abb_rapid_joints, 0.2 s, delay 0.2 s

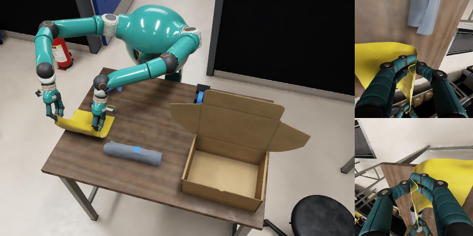R joints 127 76 -90 82 -81 66 36, 684 -279 98, 41 13 -90, -91 5 -41, 0, tips 0 -4 143, 12 1 144, -12 2 144. L joints 136 27 -92 56 -85 69 61, 687 -73 94, 41 -13 -90, 91 6 41, 0, tips 0 2 145, 12 -3 146, -12 -5 147. Torso joints 350. Base. Camera 1321 470 1184, -58 -15 -80, -25 97 1
T_ROB_R: MoveAbsJ [127.1,75.5,-89.9,81.6,-81.1,65.7,35.5], vmax, fine, tool0;
T_ROB_R: g_MoveTo 0.0;
T_ROB_R: Set_thumb [0.0,-3.8,142.6];
T_ROB_R: Set_index [11.5,1.2,144.4];
T_ROB_R: Set_middle [-11.5,2.3,144.0];
T_ROB_L: MoveAbsJ [135.9,27.2,-91.8,56.2,-84.6,68.7,61.3], vmax, fine, tool0;
T_ROB_L: g_MoveTo 0.0;
T_ROB_L: Set_thumb [0.0,2.2,145.2];
T_ROB_L: Set_index [11.5,-3.1,145.9];
T_ROB_L: Set_middle [-11.5,-4.8,147.2];
Set_torso [349.6];
Set_base [0.0,0.0,0.0];

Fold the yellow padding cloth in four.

T_ROB_R: MoveAbsJ [126.8,84.0,-90.3,97.7,-89.1,60.5,45.9], vmax, fine, tool0;
T_ROB_R: Set_thumb [0.0,14.5,131.2];
T_ROB_R: Set_index [11.5,-13.3,136.3];
T_ROB_R: Set_middle [-11.5,-11.8,136.7];
T_ROB_L: MoveAbsJ [139.3,32.8,-96.2,75.4,-91.9,64.3,77.7], vmax, fine, tool0;
T_ROB_L: Set_thumb [0.0,-23.8,128.4];
T_ROB_L: Set_index [11.5,15.4,136.0];
T_ROB_L: Set_middle [-11.5,16.7,135.4];
